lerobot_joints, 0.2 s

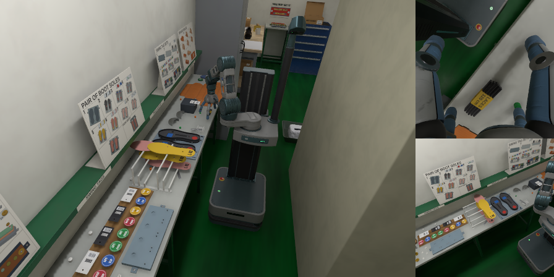R joints 67 78 15 124 5 44 -50, -133 -310 881, 1 8 -100, -13 -99 -8, 160, tips 0 -93 157, 93 0 158, 0 95 157, -93 0 158. Torso joints 578. Base. Camera 1645 -35 1855, -82 -13 -56, -20 98 5
{"j1.pos": 66.5, "j2.pos": 78.2, "j3.pos": 14.8, "j4.pos": 124.0, "j5.pos": 4.5, "j6.pos": 44.3, "j7.pos": -50.3, "grip.pos": 100, "thumb_x.pos": 0.0, "thumb_y.pos": -93.3, "thumb_z.pos": 157.4, "index_x.pos": 93.2, "index_y.pos": 0.0, "index_z.pos": 157.6, "middle_x.pos": 0.0, "middle_y.pos": 95.2, "middle_z.pos": 156.9, "ring_x.pos": -93.3, "ring_y.pos": 0.0, "ring_z.pos": 157.7, "t1.pos": 577.6, "forward.pos": 0.0, "left.pos": 0.0, "turn_left.pos": 0.0}

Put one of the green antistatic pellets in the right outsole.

{"j1.pos": 64.2, "j2.pos": 78.8, "j3.pos": 13.4, "j4.pos": 126.4, "j5.pos": 5.6, "j6.pos": 43.7, "j7.pos": -48.5, "grip.pos": 100, "thumb_x.pos": 0.0, "thumb_y.pos": -93.3, "thumb_z.pos": 157.5, "index_x.pos": 93.2, "index_y.pos": 0.0, "index_z.pos": 157.6, "middle_x.pos": 0.0, "middle_y.pos": 92.7, "middle_z.pos": 157.4, "ring_x.pos": -93.2, "ring_y.pos": 0.0, "ring_z.pos": 157.7, "t1.pos": 577.5, "forward.pos": -0.1, "left.pos": 0.0, "turn_left.pos": 0.0}
